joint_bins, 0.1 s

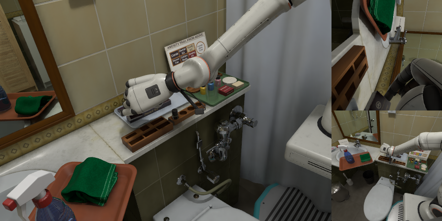R joints -45 17 113 41 -22 -88, 625 447 94, 81 -11 -57, 19 98 7, 27, tips 21 34 176, 22 100 178, 9 64 89, -14 61 80, -31 59 72. Torso joints 390. Base. Camera -34 878 577, 63 -55 -55, -71 -69 -12

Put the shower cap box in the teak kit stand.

120 130 133 137 104 128 22 128 128 128 128 128 128 128 128 128 128 128 128 128 128 128 128 128 128 128
